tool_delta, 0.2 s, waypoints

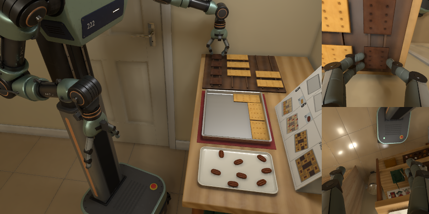R -238 630 583, 0 100 0, 44 0 90, 126, tips 0 -75 146, 12 74 147, -12 74 147. L 282 682 1331, 0 100 0, -98 0 19, 46, tips 0 32 145, 12 -31 146, -12 -31 146. Base. Camera 728, -4 62 78, 100 6 0

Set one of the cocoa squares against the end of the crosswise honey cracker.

R500500500500500500500t500500500i500500500m500500500 L500501509500499502501t500501500i500499500m500500500 B500500500
